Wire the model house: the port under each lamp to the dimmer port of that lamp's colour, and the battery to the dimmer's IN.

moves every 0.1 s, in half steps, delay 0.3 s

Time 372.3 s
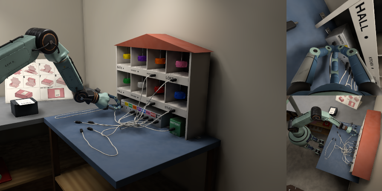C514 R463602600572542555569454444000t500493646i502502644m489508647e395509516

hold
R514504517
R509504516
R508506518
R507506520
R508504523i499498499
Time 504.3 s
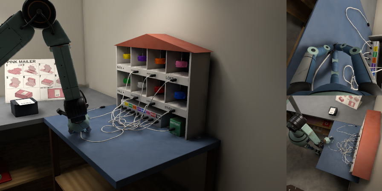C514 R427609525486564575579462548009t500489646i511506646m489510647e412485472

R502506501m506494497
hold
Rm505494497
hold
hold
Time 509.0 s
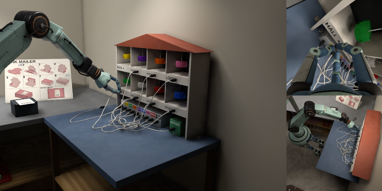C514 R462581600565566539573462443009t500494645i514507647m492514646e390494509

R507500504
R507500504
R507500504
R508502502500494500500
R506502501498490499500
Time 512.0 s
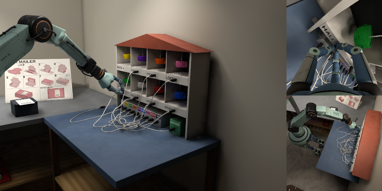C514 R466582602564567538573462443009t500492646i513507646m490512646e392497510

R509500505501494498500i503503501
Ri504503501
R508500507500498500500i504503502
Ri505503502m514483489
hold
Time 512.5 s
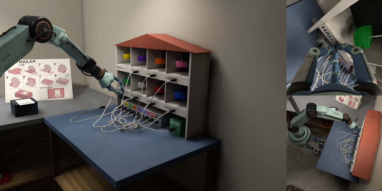C514 R466582602563566540574462445010t500492646i513508646m490512646e392497510

hold
R506500506t500507496i500500501m508492495
R505500503t500499500i500501500m501500500
R504502502t500498500i502501500m498501500
Rt500496500i505503500m497502500
R500502500t500491500i508504501m494501500
Rt500490500i510505501m492500500
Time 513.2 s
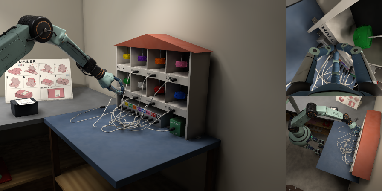C514 R466582603563566540575462445011t500490646i512507645m489513646e392497510

Rt500493500i510505502m495497500
Ri510505503m499496501
Ri510505504
Ri510505504
R500502500t500501500i504501503m499499500
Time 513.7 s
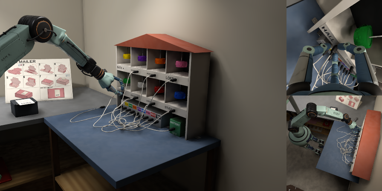C514 R466582603563566540575462445025t500480646i516510644m482512646e392497510

R492500493501500498500t500503499i500500501m505496498
R481498485503500495500t500512495i488493494m516490491
R470492475505500491500t500520489i475486484m527484482
R458482473507500490500t500520489i475486483m525485482
R437476482508498489500t500489505i509505506m488506506
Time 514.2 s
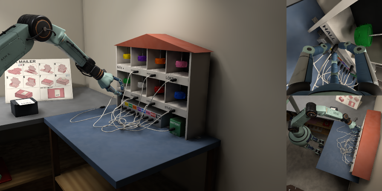C514 R464582601564565541574461445017t500484645i516509645m487508645e391495509

R418478496508496489500m488507507
R411496518504496493500m489506506
R414520533500496500500t500496502
R423546542497494505500
R435562544496494507500
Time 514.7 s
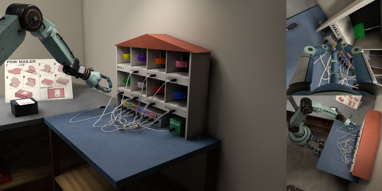C514 R446577598569556547572458444019t500482646i515508645m485509646e382486506

R450572546494494506500
R463576544494494506500
R474568536495496509500
R486552526495498509500
R495526513
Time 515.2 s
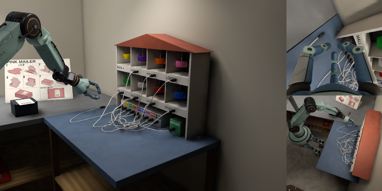C514 R430594610564561547576460449021t500481647i516509646m484509646e378497517

hold
R500500500
hold
hold
hold
R514502512501500498500
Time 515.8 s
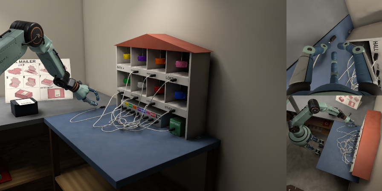C514 R428601614561564547578462451021t500481647i516509646m484509646e378502520

R527506526503502495500
R532514533505502496500
R532520533505500496500
R523526521
R510528510
R503526504498500504500
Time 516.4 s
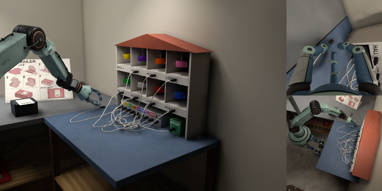C514 R433603619563562547577461449021t500481647i516509646m484509646e380510524

R504520502493500508500
R502512501
hold
Rt500498501
Rm499500500
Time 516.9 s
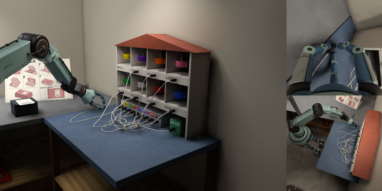C514 R436609621561564546578462450020t500483646i516509646m484509646e381515526

Rt500497501
hold
Rt500496502
Rm498500501
Rt500502502i496498501m503497501
Rt500503501
Rt500504500i496498500m505497500
Rt500505500i495497500m505497500
Rt500499500i495497499m501499499
Rt500499500i495497500
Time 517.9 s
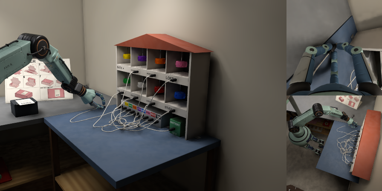C514 R436609621561564546578462450014t500486647i513507647m487508647e381515526

Ri495497500
Ri495498500
Rt500501500i498499499m503497499
Rt500504498i495497496m507494496
Rt500508496i491495493m512492493
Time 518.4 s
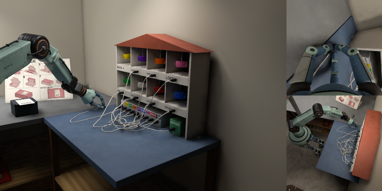C514 R436609621561564546578462450008t500487646i507503647m487509647e381515526

Rt500509495i490495493m513491492
Rt500509496i491495494m512492493
hold
hold
hold
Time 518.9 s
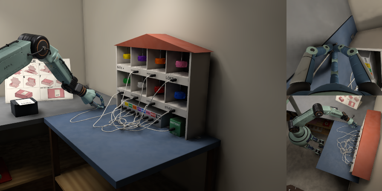C514 R436609621561564546578461450005t500488646i504502645m489508646e381515526

hold
Ri493495496m511491493
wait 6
Rt500507498i503502500m505495497
hold
hold
Ri503501500m506493496
Ri504502501m506492496
Ri504502501
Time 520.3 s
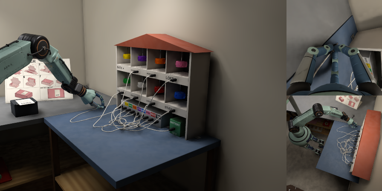C514 R436610621561564546578461450007t500490646i507504645m489510647e381515526

hold
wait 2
R500504500i501501501
hold
R500506500
Ri501500500
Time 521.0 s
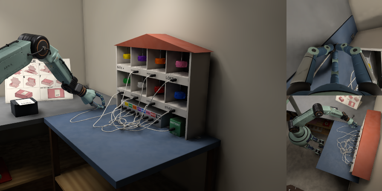C514 R436610621561564546578462450010t500490646i511506646m489510647e381515526

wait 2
Rt500516492i501501500m516487489
Rt500517491m517486487
hold
Rt500513493m514482488
Rm512481489
Rt500513493m511480490
